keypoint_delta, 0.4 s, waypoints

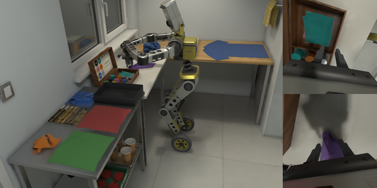R -159 910 2325, 22 97 12, -48 0 88, 60. L -148 813 2048, 3 99 10, 96 0 -27, 36. Base. Camera 959, -3 48 88, 100 5 0

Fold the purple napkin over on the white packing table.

R505472506485505495479504492 L500500500 B500500500
